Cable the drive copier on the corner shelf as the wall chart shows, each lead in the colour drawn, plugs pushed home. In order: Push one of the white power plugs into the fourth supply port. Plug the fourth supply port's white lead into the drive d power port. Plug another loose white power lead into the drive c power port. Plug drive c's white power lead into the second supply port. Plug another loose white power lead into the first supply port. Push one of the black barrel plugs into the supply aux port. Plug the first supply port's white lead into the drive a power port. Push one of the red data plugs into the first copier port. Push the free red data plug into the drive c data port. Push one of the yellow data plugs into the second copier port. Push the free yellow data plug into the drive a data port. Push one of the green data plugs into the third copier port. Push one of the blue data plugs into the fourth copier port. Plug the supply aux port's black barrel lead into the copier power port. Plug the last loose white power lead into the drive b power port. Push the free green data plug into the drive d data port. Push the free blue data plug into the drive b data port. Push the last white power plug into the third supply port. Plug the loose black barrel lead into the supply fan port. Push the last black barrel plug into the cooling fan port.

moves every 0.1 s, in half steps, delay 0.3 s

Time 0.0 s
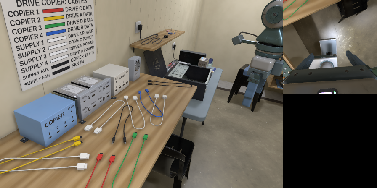C528 R585568382499600500566500575110e637509311

hold
B503500498
B511500493
B522500486
B534499479
B544499473
B551499469
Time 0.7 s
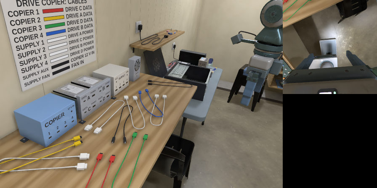C528 R584568384499600500567500575110e636509312

R500500503 B558498466
B563498461
B566497460
B567497460
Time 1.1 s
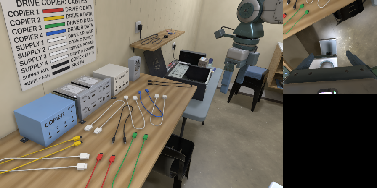C528 R576568403499600500573500569110e623509325

B566498461
B563498465
B558498466
R501500499 B551498468
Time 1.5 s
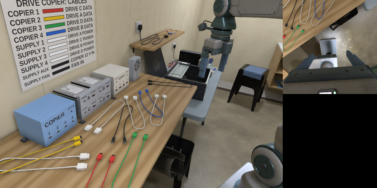C528 R567568435499600500581500558110e601509353

B542499475
B533499481
B523499488
B512499493
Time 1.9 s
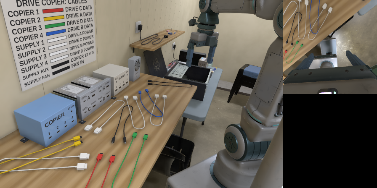C528 R563568458500600500587500550110e589509373

hold
hold
hold
hold
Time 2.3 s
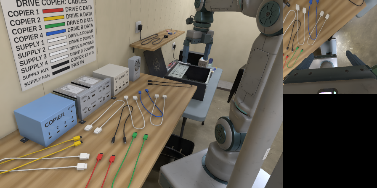C528 R562568464500600500588500548110e586509379

hold
hold
R480518507504502502460 B500500500
R455538518508506503460
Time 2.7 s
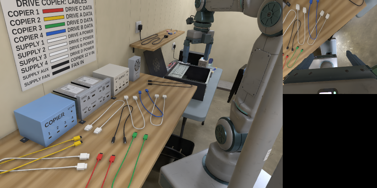C528 R562568464499600500588500548110e586509379

R435554526510508505460
R422564529512508508462
R416568532515510508500
R416568532517510507500
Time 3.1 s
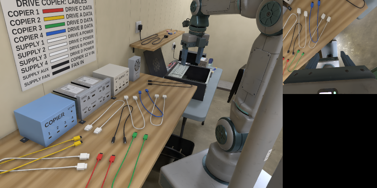C528 R556573466498600504589500545061e586509380

R416570532515510505500
R417570533515510505500
R416570534517510507500
R416568532517510507500
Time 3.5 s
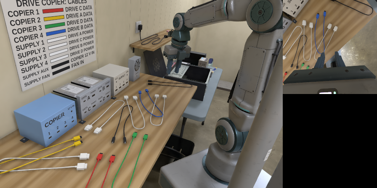C528 R538588473494599515592500539033e583509388

R416568532517510507500
R416568534517510507500
R414566536519510507500
R413562537521512506500
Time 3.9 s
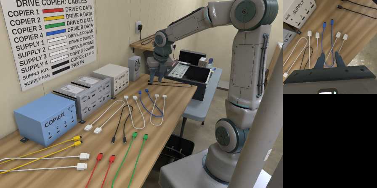C528 R520604479492596526595499531033e578510402

R411554538518510505500
R411546541514508504500
R424534541511508504500
R441522533510506502500
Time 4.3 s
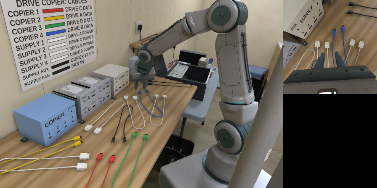C528 R502618487491592539597500523033e566516416

R468510518
hold
hold
R501498501
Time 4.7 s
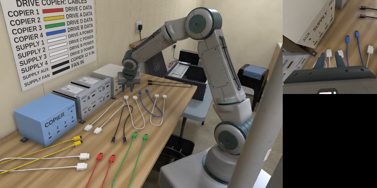C528 R486625494492589545598500519033e551524424

hold
hold
R501516499
R500534497501502501500
R500540497
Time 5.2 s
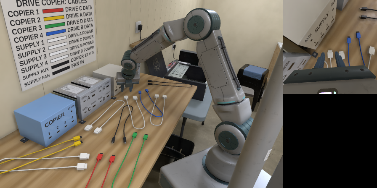C528 R486625495491589546598500519033e551524424

R500534497
R501530499
R501526499
R500516500
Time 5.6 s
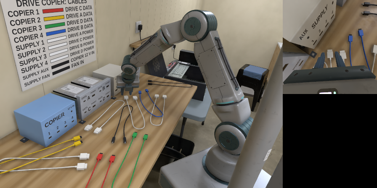C528 R486630494491588546598500518033e548526425

R500504500
hold
hold
R500502500500500500467
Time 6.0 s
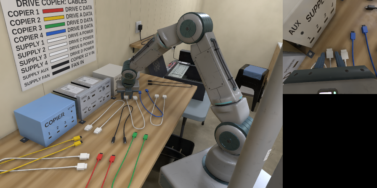C528 R486635494491588546598500518033e546528426

hold
hold
hold
R500490500499498499500
R499470501500494500500
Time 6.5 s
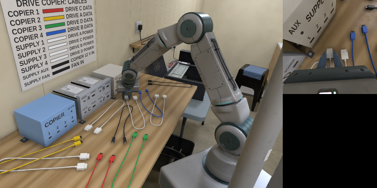C528 R486635494491588546598501518022e546528426

R501448507500486500500
R505438514500474500500
R508448525501468501500
R509468532501466501500
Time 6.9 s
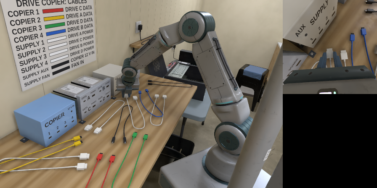C528 R486631494490588546598500521022e548526425

R515484541500464500500
R519494552500464500500
R523500562501464501500
R524502564501464501500
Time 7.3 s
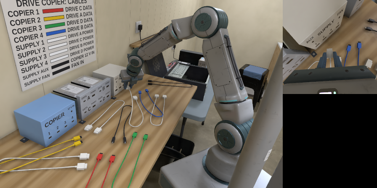C528 R488622500479588543590500544022e558523427

R523502560501464501500e564534569
R521502557501464501500
R515506551501464501500
R507514544500464500500
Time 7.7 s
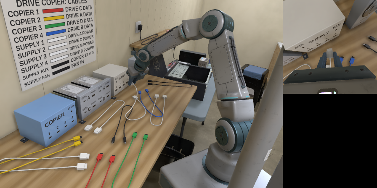C528 R493622514467587535573500569022e572529443

R499524538500468500500
R491536532501470501500
R489534521501478501500
R491518508501490501500
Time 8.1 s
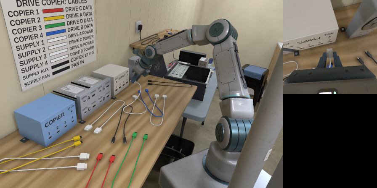C528 R495624524458587526553500585022e582540456

hold
R499498499500500500500
hold
hold
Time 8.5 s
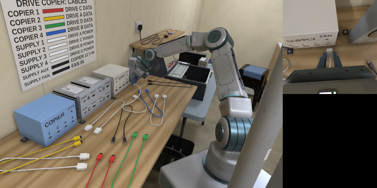C528 R493629527455587522544500590022e583546462

R491500502499500499500
R484500506
R483500507499500499500
R487500506
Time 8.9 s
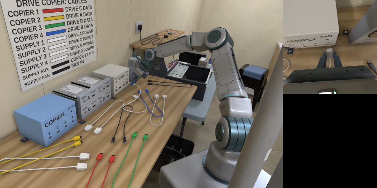C528 R493629527455587522544500590022e583546462

R488500505
R487500506
R487500506
R484500509
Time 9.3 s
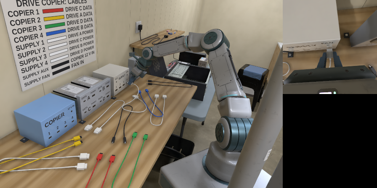C528 R490629528456587521544501590022e579548463

R480500510
R477500513
R477500513
R482500510504500504500
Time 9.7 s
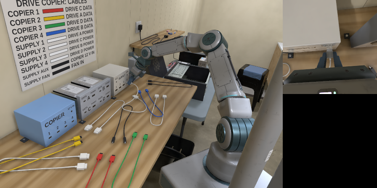C528 R489629529458588520544501590022e578549464

R494500502
R501500499
R503500497
R504500499
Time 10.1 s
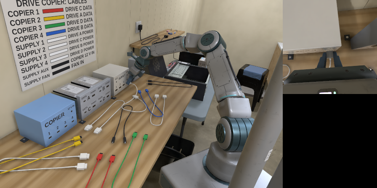C528 R488629529457588520543501590022e577550464

hold
hold
R504500499499500499511
hold
R503498500500500500500
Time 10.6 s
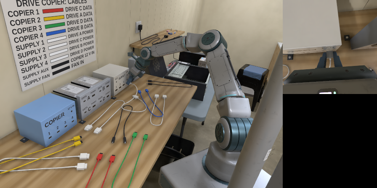C528 R488629529456587521543500590022e578549463

R500498500
R504486496500502500500
R515466492500504500500
R526456475500510500500
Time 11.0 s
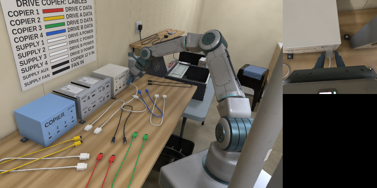C528 R489629529456587521544500590033e578549463

R532462448500518500500
R529476424499524499500
R528490408499528499500
R528500405499530499500
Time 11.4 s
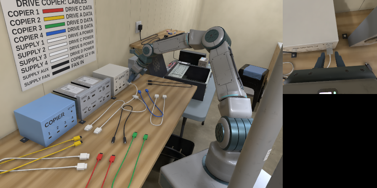C528 R492623527457587523547500588033e580543459

R527504410499532499500
R520512423499528499500e475456426
R515522441499518499500e480476453
R512524465499510499500
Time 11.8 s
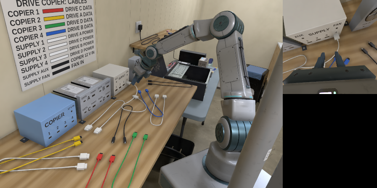C528 R498620508463588531564500577033e579526441

R505512485
hold
hold
hold
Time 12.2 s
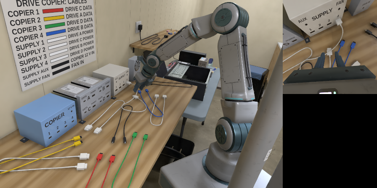C528 R502624495468588535575500566033e575520429

R504512496489500491500
R509522489478500482500
R509528489476500479500
R508528488480498483500
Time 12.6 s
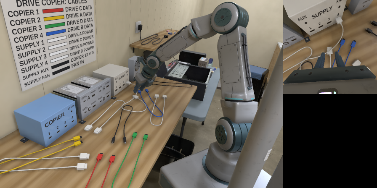C528 R502624495469589535575500566033e574521430

R503532492488498489500
R500534500
R491524511504500502500
R485512519509502508500
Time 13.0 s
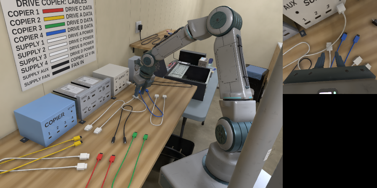C528 R503630493481596521575501566033e573524436

R483504520516500515500
R486502518522500518500
R489504512520500517500
R493508507513500512500
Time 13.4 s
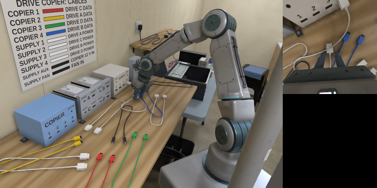C528 R502635495480596522575500566033e570527439

hold
R497508503501498504500
hold
hold
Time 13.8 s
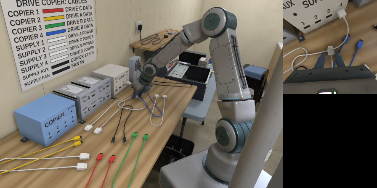C528 R500635497470589535575499566033e568524434

hold
R497486503
R497462503
R499450501
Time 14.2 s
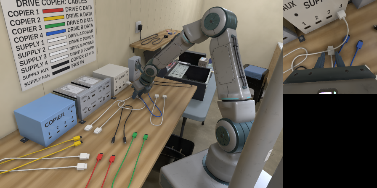C528 R500635497469588535575500566033e568524434

R501452499
R500472500
hold
hold
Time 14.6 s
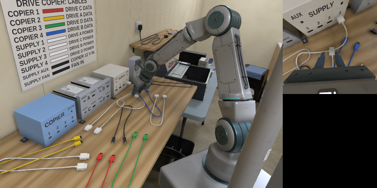C528 R499628497469588535575500567033e572522433

hold
hold
hold
hold
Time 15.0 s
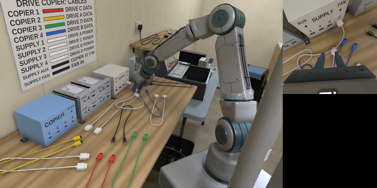C528 R499625497468588535575500567033e573521431

hold
R510508502489506491500
R520516504480512483500
R522520507477512480500
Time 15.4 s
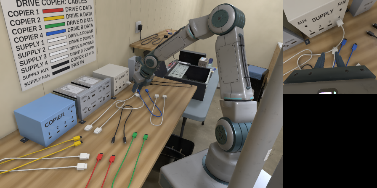C528 R499625497468588535575500567033e573521431

R520524504478510482500e495526539
R513530502488506489500
R504534504
R493524507
